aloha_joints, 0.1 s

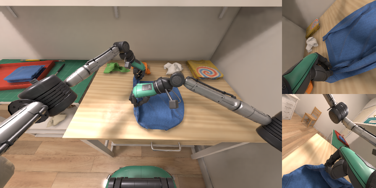R joints 63 44 -63 113 93 -51 -36, 430 25 74, 2 30 -95, 3 95 30, 0, tips 13 37 123, 21 46 124, 5 49 124, -12 47 122, -28 49 109. L joints 83 13 -64 53 78 -70 -47, 658 23 53, 9 16 -98, -23 96 14, 0, tips 16 -43 124, 22 -59 125, 4 -55 126, -13 -51 121, -28 -53 110. Torso joints 191. Base. Head 0 38. Camera 168 0 453, 66 0 -75, 0 -100 0
[1.440, 0.221, -1.115, 0.921, 1.357, -1.215, -0.815, 0.00, 0.016, -0.043, 0.124, 0.022, -0.059, 0.125, 0.004, -0.055, 0.126, -0.013, -0.051, 0.121, -0.028, -0.053, 0.110, 1.098, 0.763, -1.101, 1.968, 1.619, -0.888, -0.625, 0.00, 0.013, 0.037, 0.123, 0.021, 0.046, 0.124, 0.005, 0.049, 0.124, -0.012, 0.047, 0.122, -0.028, 0.049, 0.109, 0.191, 0.000, 0.000, 0.000, 0.001, 0.662]

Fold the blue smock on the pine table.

[1.454, 0.194, -1.140, 0.922, 1.318, -1.212, -0.771, 0.00, 0.019, -0.074, 0.109, 0.020, -0.043, 0.119, 0.005, -0.044, 0.121, -0.013, -0.051, 0.121, -0.027, -0.053, 0.110, 1.037, 0.839, -1.058, 1.982, 1.745, -0.840, -0.759, 0.00, 0.018, 0.065, 0.110, 0.019, 0.031, 0.116, 0.005, 0.043, 0.121, -0.012, 0.047, 0.122, -0.028, 0.049, 0.109, 0.191, 0.000, 0.000, 0.000, 0.000, 0.663]
